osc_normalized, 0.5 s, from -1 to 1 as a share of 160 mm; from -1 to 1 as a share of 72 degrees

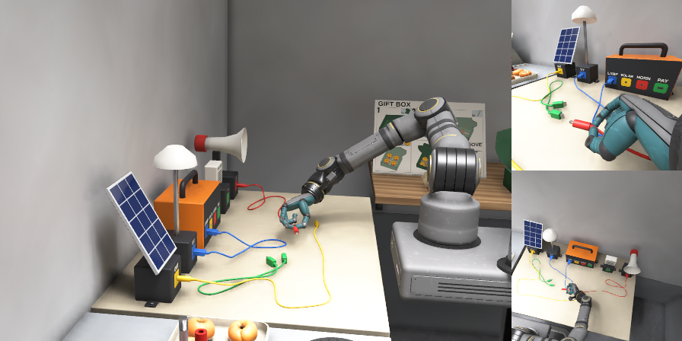R 421 -120 42, -10 70 -70, 99 14 0, 0, tips 15 31 91, 16 45 93, 6 37 54. Base. Camera 320 1362 579, 13 -96 -25, -99 -14 1

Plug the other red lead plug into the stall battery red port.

[0.105, -0.049, 0.082, 0.059, 0.041, -0.199, 1.00, 0.000, 0.000, 0.000, 0.000, 0.000, 0.000, 0.000, 0.000, 0.000, 0.000, 0.000, 0.000]
